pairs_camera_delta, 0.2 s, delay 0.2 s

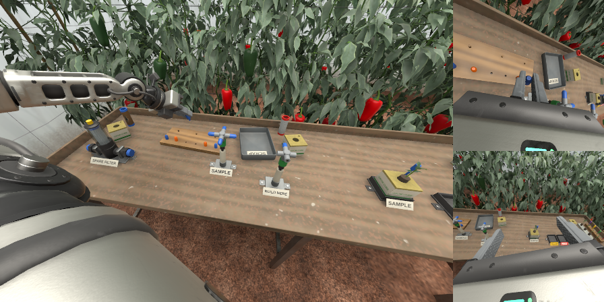R 381 13 -17, 30 -42 86, 92 -12 -38, 110. L -152 -142 580, 50 14 85, 86 -9 -49, 13. Base. Head 32 44. Camera 489, 0 -72 -69

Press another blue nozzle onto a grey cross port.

R: position x=+0 y=+0 z=+0 | L: position x=+44 y=-10 z=-58 rotation rx=-12.0 ry=-1.4 rz=-13.4 grip=-13 | base forward=+0 left=+0 turn_left=+0.0
